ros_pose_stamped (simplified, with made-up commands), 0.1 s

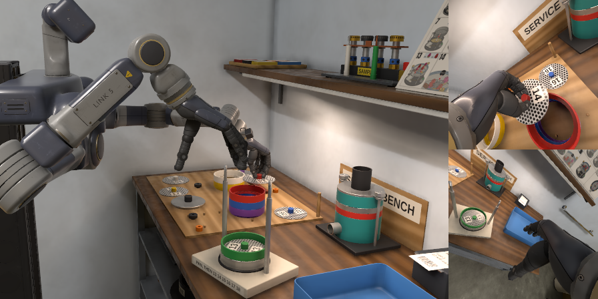R 339 -430 355, 0 0 -100, 100 0 0, 96, tips 15 -12 123, 21 106 124, 4 106 125, -13 107 122, -28 104 102. L 652 176 133, 1 0 -100, -98 -18 -1, 12, tips 15 -34 124, 21 -62 125, 4 -60 125, -12 -56 122, -28 -57 109. Base. Camera 152 -1256 589, 25 94 -24, 97 -25 2
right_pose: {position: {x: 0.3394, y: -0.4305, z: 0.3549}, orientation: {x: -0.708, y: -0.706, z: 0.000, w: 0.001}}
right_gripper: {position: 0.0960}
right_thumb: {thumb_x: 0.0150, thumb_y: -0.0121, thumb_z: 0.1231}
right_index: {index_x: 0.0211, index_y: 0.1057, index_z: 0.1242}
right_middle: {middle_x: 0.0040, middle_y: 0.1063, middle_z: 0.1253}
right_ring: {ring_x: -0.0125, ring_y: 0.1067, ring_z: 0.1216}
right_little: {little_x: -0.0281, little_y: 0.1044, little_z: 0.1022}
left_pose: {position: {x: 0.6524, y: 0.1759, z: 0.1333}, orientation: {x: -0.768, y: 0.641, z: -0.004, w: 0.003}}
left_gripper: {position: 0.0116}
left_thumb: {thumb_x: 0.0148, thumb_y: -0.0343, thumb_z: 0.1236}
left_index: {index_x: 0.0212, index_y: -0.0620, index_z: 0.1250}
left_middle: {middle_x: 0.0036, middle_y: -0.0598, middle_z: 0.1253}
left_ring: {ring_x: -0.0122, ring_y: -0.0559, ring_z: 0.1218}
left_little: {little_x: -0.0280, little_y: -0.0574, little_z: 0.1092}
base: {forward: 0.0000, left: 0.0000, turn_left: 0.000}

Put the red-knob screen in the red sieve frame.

right_pose: {position: {x: 0.3395, y: -0.4306, z: 0.3549}, orientation: {x: -0.708, y: -0.706, z: 0.000, w: 0.001}}
right_thumb: {thumb_x: 0.0149, thumb_y: -0.0120, thumb_z: 0.1231}
left_pose: {position: {x: 0.6144, y: 0.1553, z: 0.1338}, orientation: {x: -0.767, y: 0.641, z: -0.002, w: -0.001}}
left_gripper: {position: 0.0000}
left_thumb: {thumb_x: 0.0168, thumb_y: -0.0503, thumb_z: 0.1186}
left_index: {index_x: 0.0202, index_y: -0.0510, index_z: 0.1220}
left_middle: {middle_x: 0.0046, middle_y: -0.0538, middle_z: 0.1233}
left_ring: {ring_x: -0.0122, ring_y: -0.0551, ring_z: 0.1218}
left_little: {little_x: -0.0279, little_y: -0.0574, little_z: 0.1093}
base: {forward: 0.0000, left: -0.0001, turn_left: 0.000}
